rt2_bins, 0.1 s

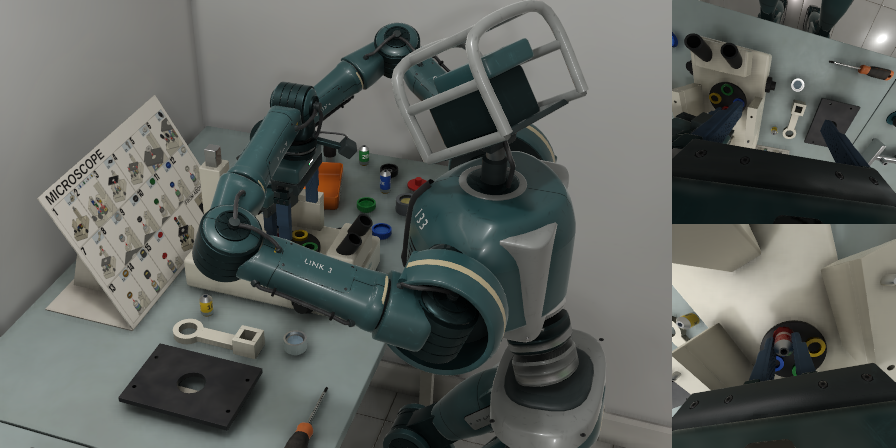R 464 -158 103, 0 0 -100, -22 -98 0, 23. L 351 -6 268, 0 0 -100, 0 100 0, 110. Base. Camera -169 1226 1161, 29 -77 -56, -94 -34 -1

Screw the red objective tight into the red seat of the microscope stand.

0 128 128 128 128 128 88 255 128 128 128 128 128 128 0 128 128 128
